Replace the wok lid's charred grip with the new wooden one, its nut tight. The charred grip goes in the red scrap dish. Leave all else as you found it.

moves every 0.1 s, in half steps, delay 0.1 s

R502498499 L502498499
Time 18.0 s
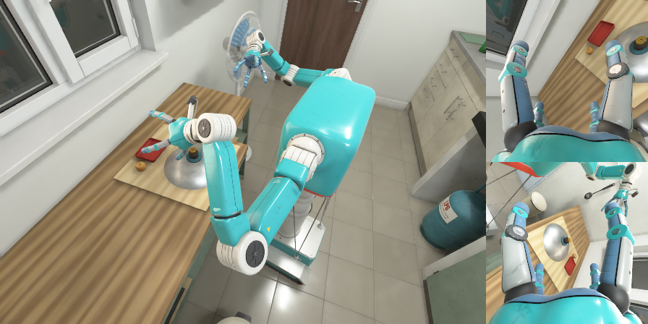C548 R513632499490536407404471499126t500427623i572500623m500572623r428500623e574659556 L450615377428554543554505584126t500573623i573500623m500427623r427500623e506637304

B500500502
B500500508
B500500518
B500500528
R501496497 L503496495 B500501536
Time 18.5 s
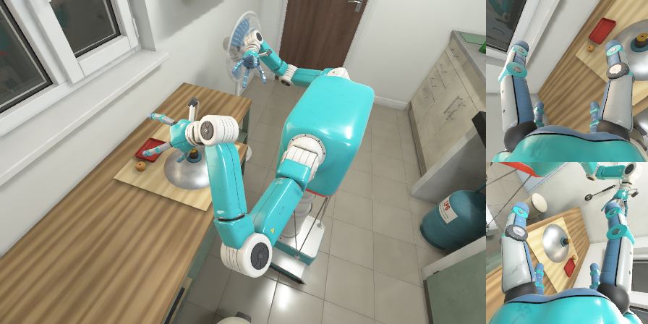C548 R511632497493535407404471496126t500427623i572500623m500572623r428500623e571659556 L451615373426554541551505586126t500573623i573500623m500427623r427500623e508637303

R499498498 B500502544
B500503551
L502498499 B500504557
R501496497 B500506562
L502498499 B500508568
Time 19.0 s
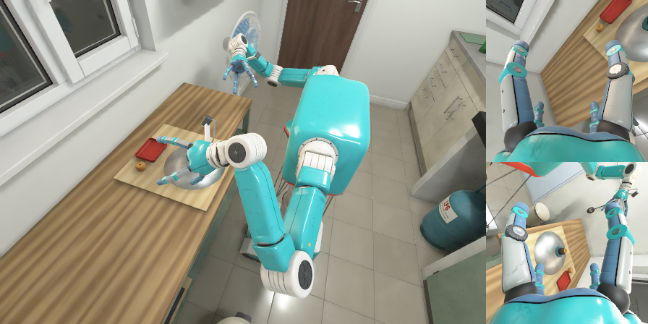C548 R500632481512536407407471477126t500427623i572500623m500572623r428500623e545659551 L467615347419554525533505594126t500573623i573500623m500427623r427500623e538637291

B501510572
R500498500 L501498497 B501512575
B500514577
B500516578
B501519581
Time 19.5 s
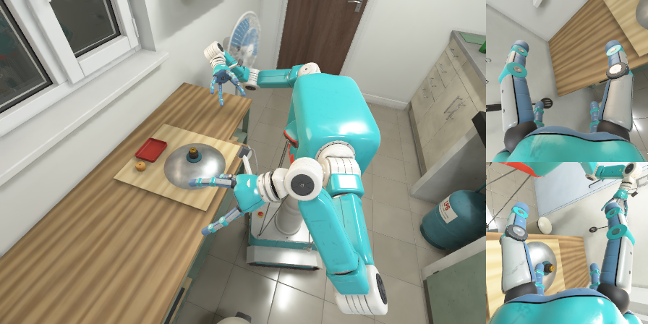C548 R489632460535536413416471454126t500427623i572500623m500572623r428500623e519659540 L491615322416554504508505600126t500573623i573500623m500427623r427500623e570637285

B502521581
R499498498 B503523578
B504526576
B505528568
B505530560
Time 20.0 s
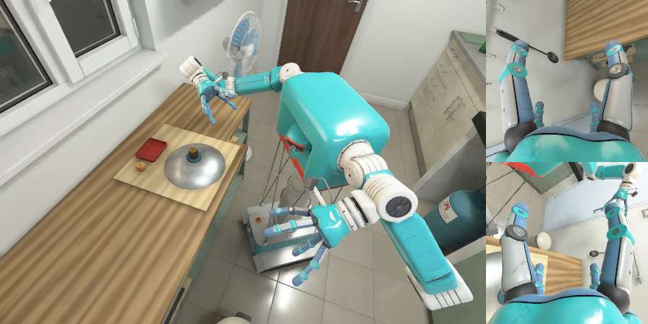C548 R484631429560536429434471430126t500427623i572500623m500572623r428500623e487659515 L530615299419554477476505597126t500573623i573500623m500427623r427500623e616637289

B504532553
R501498502 B503534548
L500496500 B503536545
B503538540
B502539531
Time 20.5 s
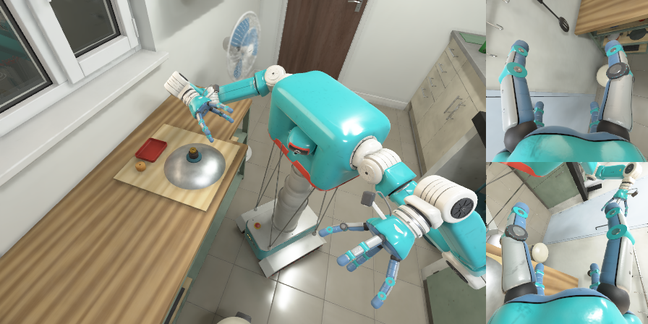C548 R485632405576536445453471416126t500427623i572500623m500572623r428500623e466659486 L561615290427554458453505588126t500573623i573500623m500427623r427500623e651637303

R501498502 B502541520
B501541516
L503498501 B500543507
B500543501
L499496503
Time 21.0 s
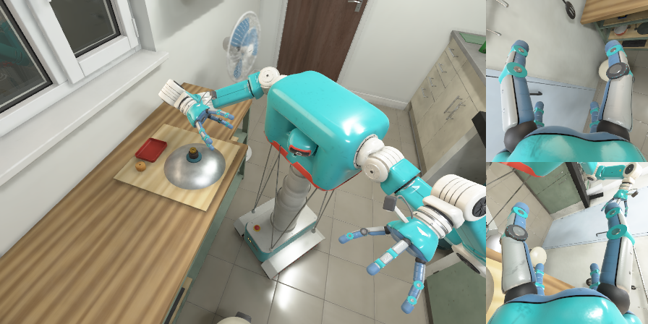C548 R486632400579536450458471414126t500427623i572500623m500572623r428500623e461659479 L568615289429554454448505585126t500573623i573500623m500427623r427500623e657637307

hold
R503496503
hold
hold
hold
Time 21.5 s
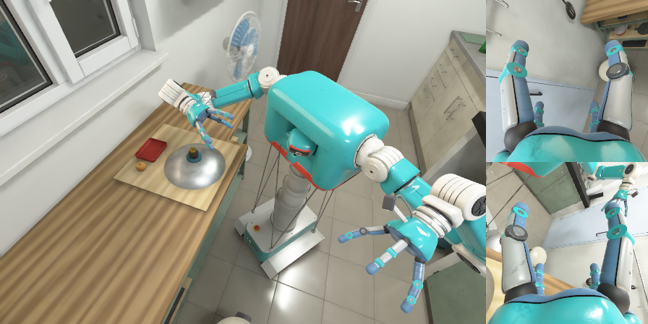C548 R486631400579536450458471414126t500427623i572500623m500572623r428500623e462659479 L567615289429554454449505586126t500573623i573500623m500427623r427500623e657637307

R491508511527510498500t500503500i497500500m500497500r503500500 B500500500
R480520523555522495500t500512500i489500500m500489500r511500500
R470528532573534494500i488500500m500488500r512500500
R467532535584544495500t500510499i489500499m500489499r511500499 L507498502
R467534535585554498500t500507499i490500499m500490499r510500499 L509496503
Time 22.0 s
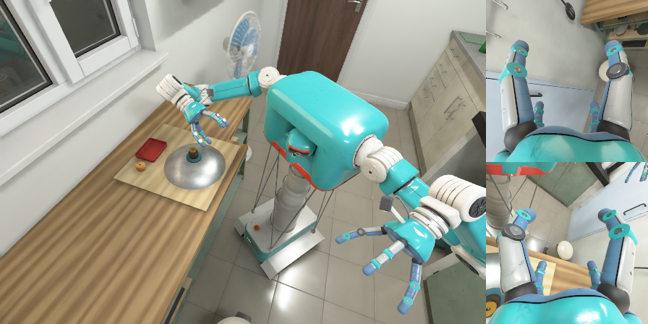C548 R480637405571554454441509420109t500438623i561500624m500562624r439500624e459652485 L566615288429554455449505586126t500573623i573500623m500427623r427500623e656637306

R463536535584560499500t500506500i489500500m500489500r511500500 L504498501
R461536537578566501500t500505500i488500500m500488500r512500500
R464536539573570504500t500505500i488500500m500488500r512500500
R466536540568576510500t500507500i488500500m500488500r512500500 L501496502
R466536538562580512500t500508500i488500500m500488500r512500500
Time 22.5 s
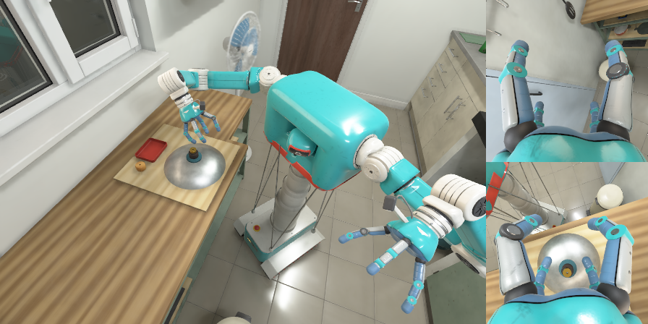C548 R469648415546584470411545490085t500447623i546500623m500546623r454500623e456637494 L567615289429554454449505586126t500573623i573500623m500427623r427500623e657637307

R464536539557584516500t500509500i488500500m500488500r512500500 L498498501
R464536539552586519500t500509500i488500500m500488500r512500500 L498498501
R464536539545588524500t500511500i489500500m500489500r511500500
R467536535537588526500t500512500i495500500m500495500r505500500
R474528529526572523500t500512500i496500500m500496500r504500500
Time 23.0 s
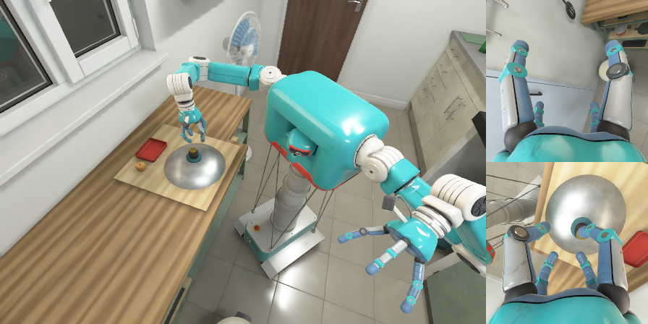C548 R458659426514599491433516573054t500461623i529500623m500529623r471500623e457627500 L567615289429554454449505586126t500573623i573500623m500427623r427500623e657637307

R481518521516550518500t500504499i493500498m500493498r507500498e501488504
R491510511508528512500t500517494i472500487m500472487r528500487e499484504
R497504503504512505500t500503500i498500500m500498500r502500500e503482501
Rt500515496i484500493m500484493r516500493
R501498502500500500500t500496503i514500506m500514506r486500506
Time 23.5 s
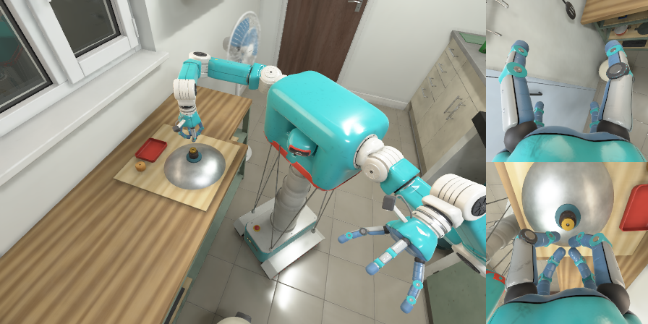C548 R454664430500600500461500592024t500477621i514500619m500514619r486500619e457623501 L567615289429554454449505586126t500573623i573500623m500427623r427500623e657637307

R501496502
Ri514500505m500514505r486500505
hold
hold
R502496499
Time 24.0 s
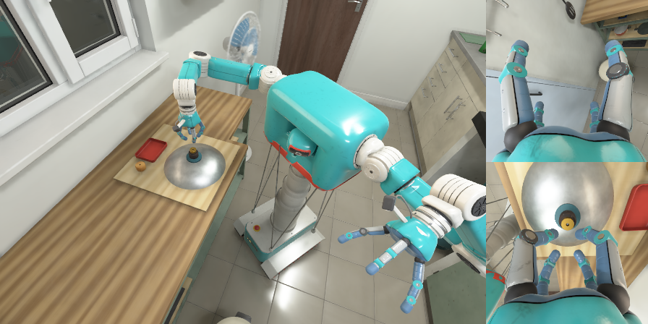C548 R454664430500600500460500592039t500474623i526500623m500526623r474500623e457623501 L567615289429554454449505586126t500573623i573500623m500427623r427500623e657637307

hold
hold
hold
R499518496
R498542492
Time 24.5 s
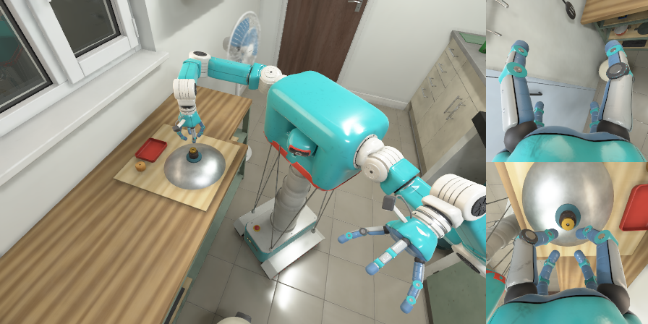C548 R454664430500600500460500592039t500474623i526500623m500526623r474500623e457622501 L567615289429554454449505586126t500573623i573500623m500427623r427500623e657637307

R498556494
R500558500
R501552502
R501544502t500504500i495500500m500495500r505500500
R500526500t500505500
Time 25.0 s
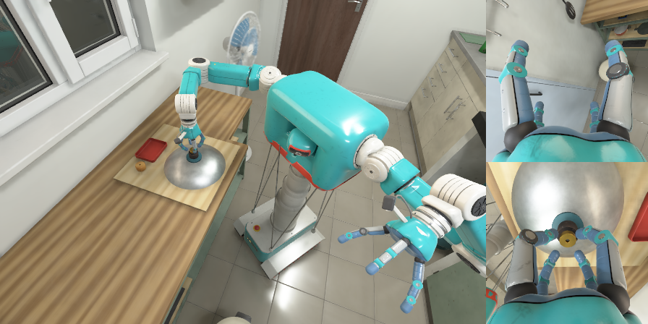C548 R454680429500600500460500592038t500474623i526500623m500526623r474500623e457631501 L567615289429554454449505586126t500573623i573500623m500427623r427500623e657637307

R502508499t500505500i494500500m500494500r506500500
R503500501t500505500i494500500m500494500r506500500
Rt500505500i495500500m500494500r505500500
R500498500t500502499i496500498m500496498r504500498
R500500500t500506497i489500495m500489495r510500495
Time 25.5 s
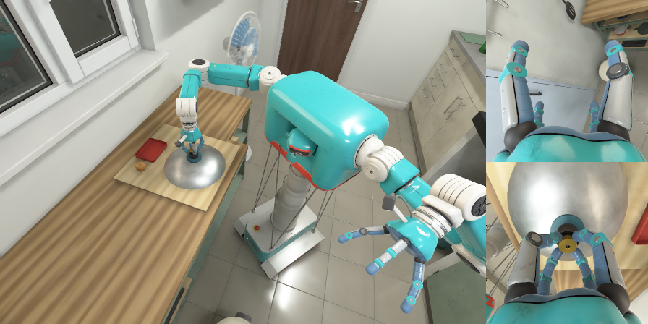C548 R454681429500600500460500592026t500481623i520500624m500521624r480500624e457631501 L567615289429554454449505586126t500573623i573500623m500427623r427500623e657637307

R502504499t500511494i482500490m500481489r518500490
R502508499500492500500t500509496i485500493m500484492r515500493
R500506500500450500500i484500492m500483491r515500492
R500506500500406500500t500509495i483500491m500481490r517500491
R500506500500386500500t500511494i481500490m500479489r519500490
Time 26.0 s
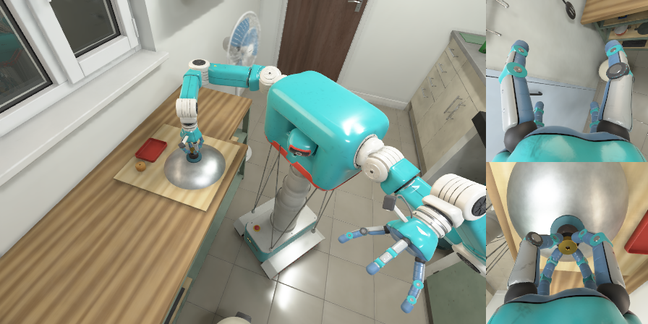C548 R454682429500600500431500573023t500483622i518500622m500520622r482500622e457632501 L567615289429554454449505586126t500573623i573500623m500427623r427500623e657637307

R500504500500380500500i480500489m500478488r520500489e500498500
R500504500500378500500
R500504500499378498500i481500490
R500504500499378498500
R499504498500378500500
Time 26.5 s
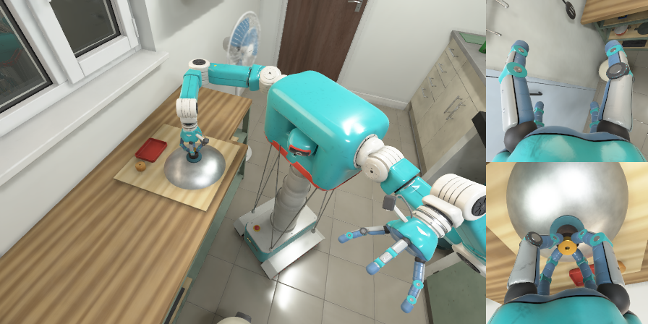C548 R454682429500600500402500482023t500483621i518500622m500519622r482500622e457631501 L567615289429554454449505586126t500573623i573500623m500427623r427500623e657637307

R499504498498378501500e500498500
R501504497500378500500
R502504499500378500500
R501504497500378500500i481501490m500480490
R502504499500380500500
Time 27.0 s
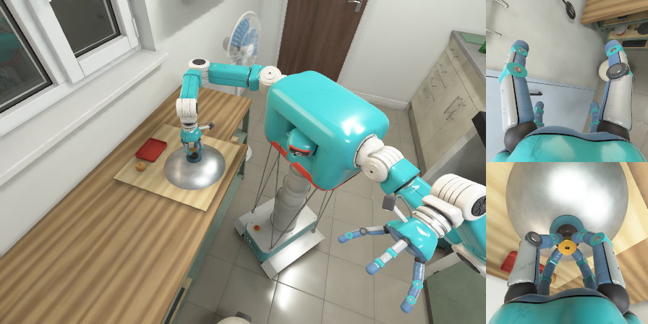C548 R454682429500600500474500404023t500483621i518500622m500519622r482500622e457631501 L567615289429554454449505586126t500573623i573500623m500427623r427500623e657637307

R502504499499380498500
R502504499499378498500e500498500
R502504499500378500500
R504504499500378500500
R504504499500378500500
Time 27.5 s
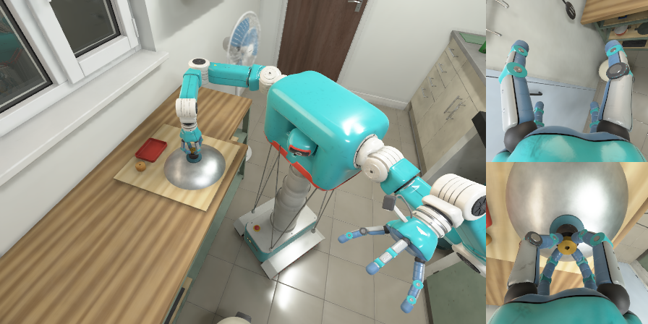C548 R454682429500600500575500433023t500483622i518500622m500519622r482500622e457631501 L567615289429554454449505586126t500573623i573500623m500427623r427500623e657637307

R502504499500378500500
R503504501500378500500
R504502501500378500500
R503502501500380500500e500496500
R503500501500378500500
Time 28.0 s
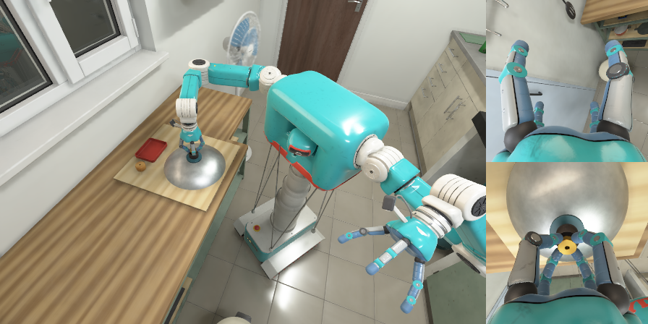C548 R454682429499600500592500538022t500482622i518500622m500519622r482500622e457631501 L567615289429554454449505586126t500573623i573500623m500427623r427500623e657637307

R503498501500378500500t500509496i485500493m499485493r515500493
R503496501500380500500t500503499i495500498m500495498r505500498
R503494501500396500500t500499500i501500500m500501500r499500500
R503494501500478500500t500498500i502500500m500502500r498500500
R501496502500568500500t500497500i503500500m500502500r497500500
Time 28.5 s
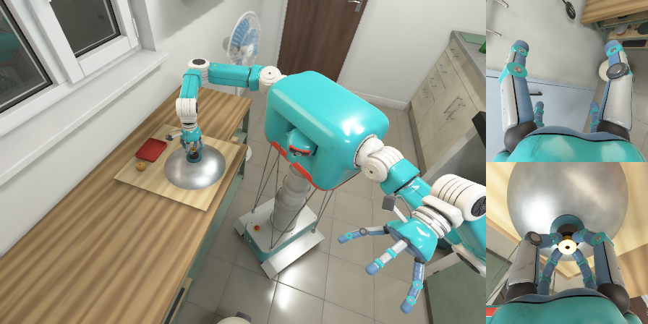C548 R454681429500600500525500597027t500481622i521500623m500521622r480500622e457631501 L567615289429554454449505586126t500573623i573500623m500427623r427500623e657637307

R501496502500612500500t500497500m500503500r497500500e500494500
R500496500500620500500t500497500i503500500r496500500
R500496500500618500500t500496500i503500500m500503500r496500500
R500498500500618500500t500497501i503500501r497500501
R503498501500620500500t500497501m500502501r497500501
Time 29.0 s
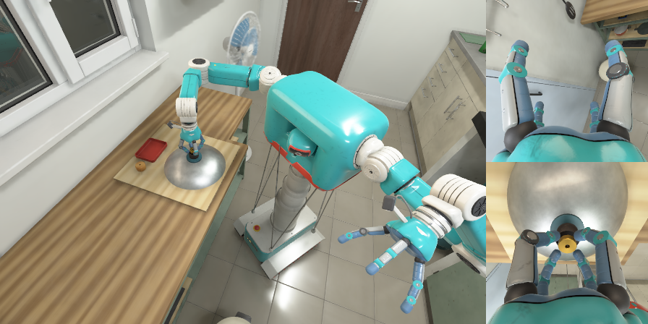C548 R454681429500600500597500525035t500476622i524500623m500524622r476500622e457631501 L567615289429554454449505586126t500573623i573500623m500427623r427500623e656637307

R503498501500622500500i502500501e500496500
R500498500500620500500
R500496500500620500500i501500500m500501500
R500496500499620498500
R503498501499620498500
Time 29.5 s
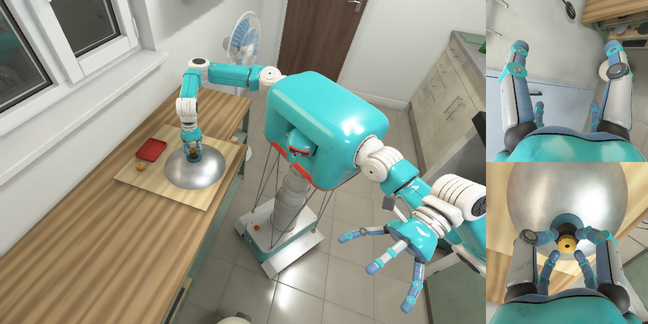C548 R454681429500600500573500431038t500474623i526500623m500526623r474500623e457630501 L567615289429554454449505586126t500573623i573500623m500427623r427500623e656637307

R503498501502620499500
R500498500502618499500e500494500
R500498500500620500500
R501498502500620500500
R501498502500620500500
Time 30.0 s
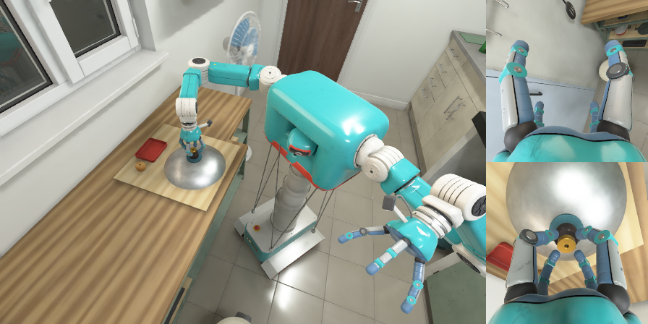C548 R454681429500600500460500408038t500474623i526500623m500526623r474500623e457630501 L567615289429554454449505586126t500573623i573500623m500427623r427500623e657637307

R500496500500620500500
R502498499500620500500
R503498501500620500500
R503498501500618500500e500494500
R501498502500620500500
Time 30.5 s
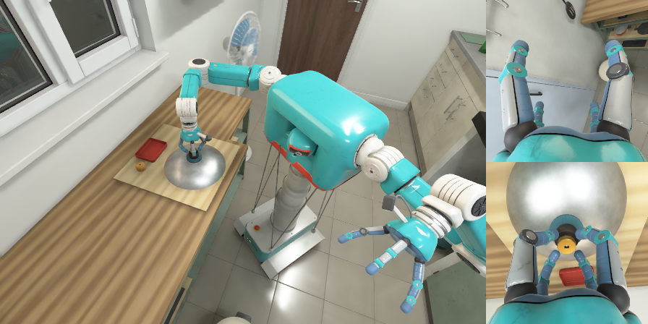C548 R454681429500600500400500496038t500474623i526500623m500526623r474500623e457630501 L567615289429554454449505586126t500573623i573500623m500427623r427500623e657637307

R500496500500620500500
R500496500500620500500t500504500i495500500m500496500r504500500
R500498500500620500500t500505500m500495500r505500500
R501498502500612500500i495500500m500495500
R503498501500570500500t500505500i494500500m500495500r505500500
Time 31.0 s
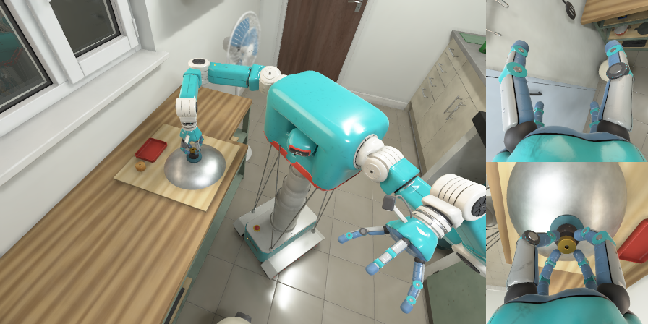C548 R454681429500600500450500587030t500478623i522500623m500522623r478500623e457631501 L567615289429554454449505586126t500573623i573500623m500427623r427500623e657637307

R503498501500526500500t500505500i495500500m500495500r505500500
Rt500502500i496500499m500496499r503500499
Rt500506497i490500495m500490495r510500495
R500498500500490500500t500511494i483500490m500483491r516500491
R500498500500450500500t500513493i480500489m500481490r519500490e500494500
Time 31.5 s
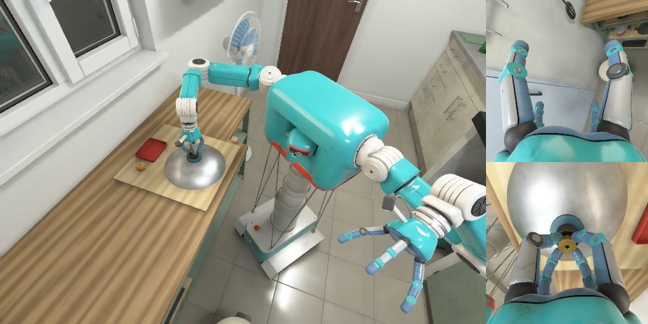C548 R454681429500600500460500592023t500482623i518500623m500519623r482500622e457631501 L567615289429554454449505586126t500573623i573500623m500427623r427500623e657637307

R502498499500406500500t500509495i485500492m500485493r515500493
R503498501498384501500i486500493r514500494
R501500502498380501500
R500500500500380500500
R500498500500380500500t500510496i485500493m500485493r515500493
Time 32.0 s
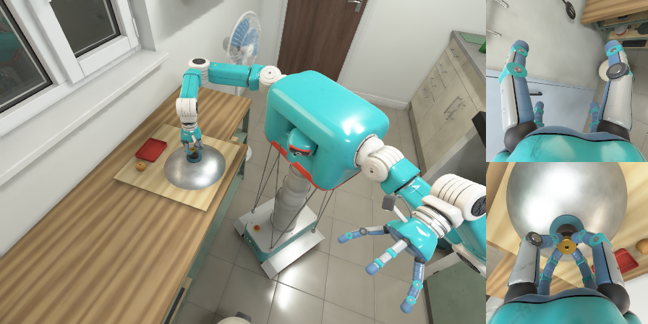C548 R454682429500600500403500525022t500483622i518500622m500518622r482500622e457630501 L567615289429554454449505586126t500573623i573500623m500427623r427500623e657637307

R500498500500380500500t500511494i483500491m500483491r517500491e499496498
R500500500500380500500t500513494i480500490m500481490r519500490
R500498500500380500500t500514493i479500489m500480489r520500489
R500498500500380500500t500513493
R500498500498380501500
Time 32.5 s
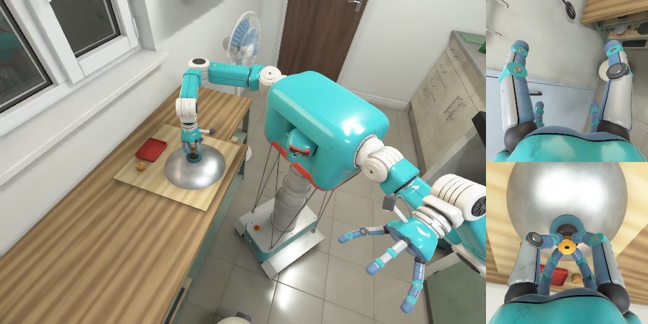C548 R454681429500600500435500424021t500483622i517500622m500518622r482500622e457630501 L567615289429554454449505586126t500573623i573500623m500427623r427500623e656637307

R500498500498380501500t500512494i482500490m500482491r518500491e501496502
R502498499500380500500t500510495i484500492m500484492r516500492
R502498499500380500500t500509496i486500493m500486494r513500494
R502498499500380500500
R502498499498380501500t500510495i484500492m500484492r516500492
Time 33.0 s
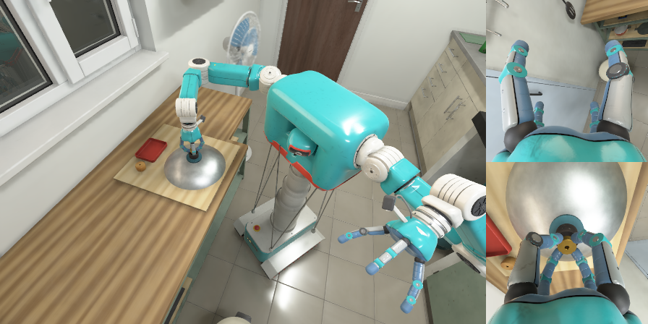C548 R454681429500600500549500413022t500483622i517500622m500518622r482500622e457630501 L567615289429554454449505586126t500573623i573500623m500427623r427500623e657637307

R502500499498380501500t500512494i481500490m500482490r518500491
R501500502500380500500t500514493i479500489m500480489r520500490e500498500
R501498502501380502500
R501498502500380500500
R503498501500380500500t500511494i483499491m500483491r517499491
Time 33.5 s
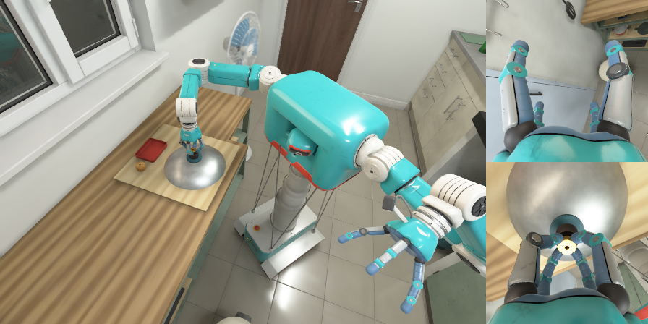C548 R454681429500600500600500495021t500483622i517500622m500518622r482500622e457630501 L567615288429554454449505586126t500573623i573500623m500427623r427500623e657637307

R503500501500380500500t500509496i486499494m500486494r514499494
R503500501498380501500t500510495i484499492m500484492r516499492e500496500
R501498502498380501500t500509496i487500494m500487494r513500494
R501496502500380500500t500503499i495500498m500495498r505500498
R501496502500396500500t500499500i501500500m500501500r499500500
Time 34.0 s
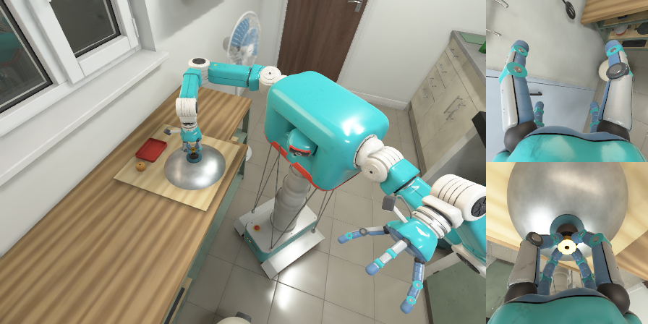C548 R454681429500600500549500587022t500482622i518500623m500518622r482500622e457630501 L567615288429554454449505586126t500573623i573500623m500427623r427500623e656637307

R501496502500478500500t500498500i502500500m500502500r498500500
R501496502500568500500t500497500i503500500m500503500r497500500
R501496502500612500500t500496500i504500500m500504500r496500500
R502496499500620500500t500495500i506500500m500505500r495500500e500494500
R502496499500620500500t500496500m500504500
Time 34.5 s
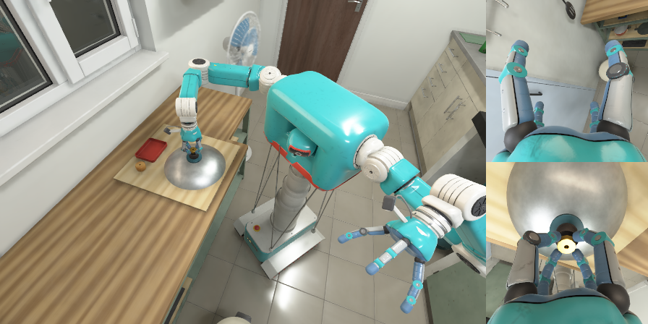C548 R454681429500600500577500564032t500477623i522500623m500523623r477500623e457630501 L567615289429554454449505586126t500573623i573500623m500427623r427500623e657637307

R500496500500620500500t500497500m500503500r497500500
R501498502502620499500
R501498502502620499500
R502498499500620500500
R502498499500620500500e500494500
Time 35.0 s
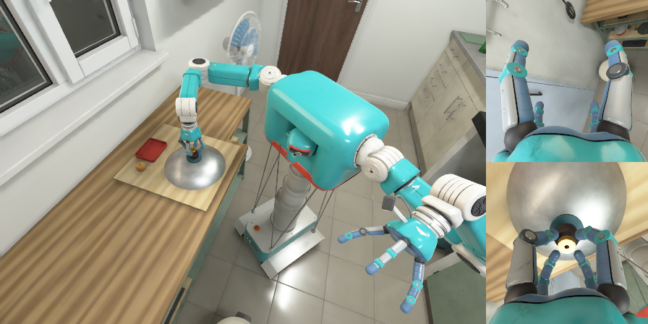C548 R454681429500600500595500469037t500474623i526500623m500525623r475500623e457630501 L567615289429554454449505586126t500573623i573500623m500427623r427500623e657637307

R500498500500620500500
R500496500500620500500
R501498502500620500500
R501498502500620500500
R503498501500620500500
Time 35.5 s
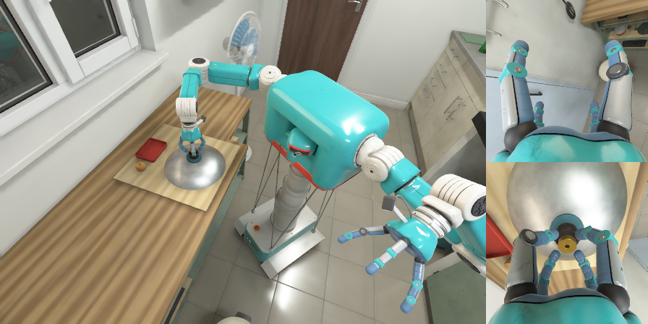C548 R454681429500600500503500400038t500474623i526500623m500525623r474500623e457630501 L567615289429554454449505586126t500573623i573500623m500427623r427500623e657637307

R502498499499620498500e499496498
R500498500499618498500
R501496502502620499500
R501496502502620499500
R502496499500620500500
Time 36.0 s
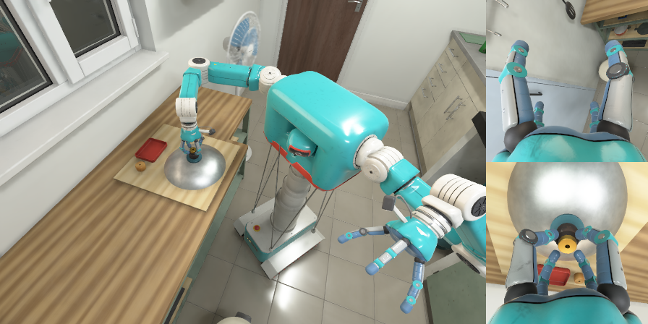C548 R454681429500600500412500453038t500474623i526500623m500525623r474500623e457630501 L567615289429554454449505586126t500573623i573500623m500427623r427500623e656637307

R502498499500620500500
R501498502500620500500e501496502
R501498502500620500500
R500496500500620500500t500503500i496500500m500497500r503500500
R502498499500618500500t500504500r509500500
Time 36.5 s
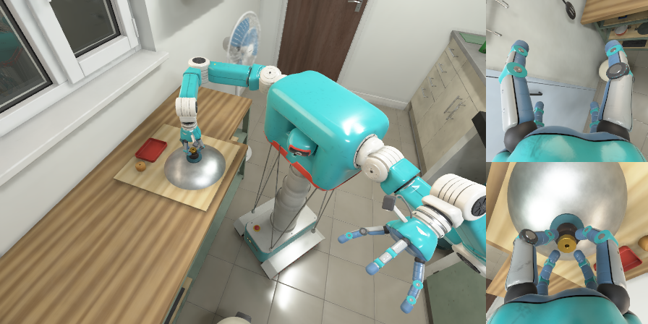C548 R454681429500600500419500559037t500475623i525500623m500525623r475500623e457630501 L567615289429554454449505586126t500573623i573500623m500427623r427500623e657637307

R500498500500612500500i496500500m500496500r504500500
R501498502500570500500t500504500i495500500m500496500r504500500
R501496502500526500500t500504500i495500500r504500500
Rt500504500m500496500
Rt500504500i497500500m500496500
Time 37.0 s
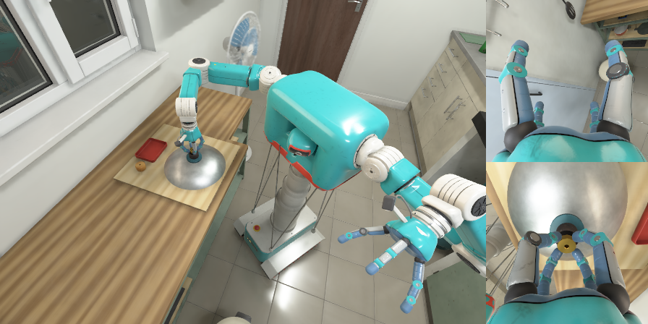C548 R454681429500600500461500592026t500480623i519500623m500520623r481500623e457630501 L567615289429554454449505586126t500573623i573500623m500427623r427500623e657637307

R502498499500492500500t500503498i494500497m500496498r505500497
R500500500500450500500t500509496i485500493m500488494r514500493e500494500
R501502502500406500500t500514492i478500487m500480489r521500487
R501500502499386503500t500509496i485500493m500487494r515500493
R503500501500382500500
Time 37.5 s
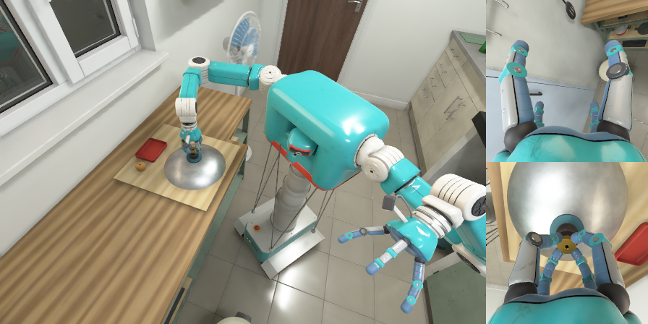C548 R454681429500600500424500565021t500482622i517500622m500517622r483500622e457629501 L567615289429554454449505586126t500573623i573500623m500427623r427500623e657637307

R503500501500380500500t500509496i485500493m500487494r515500493
R501500502500378500500t500511494i482500490m500485492r518500491
R501500502500378500500t500512494i480500489m500483491r520500490
R503500501500380500500t500513493i479500488m500482490r521500489e499496498
R501500502500380500500
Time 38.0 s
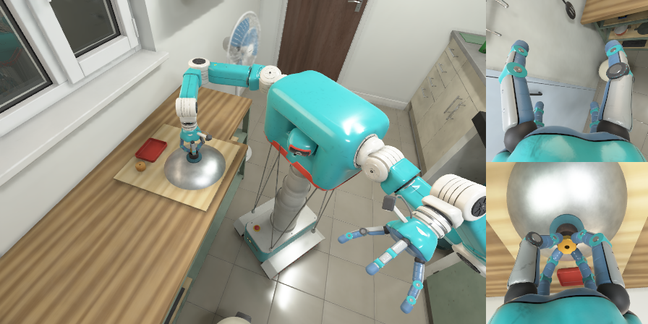C548 R454681429500600500414500449021t500483622i517500622m500517622r483500622e457630501 L567615289429554454449505586126t500573623i573500623m500427623r427500623e657637307

R501500502500380500500
R501500502500380500500
R501500502500380500500
R501500502500380500500
R501500502498382501500e501496502
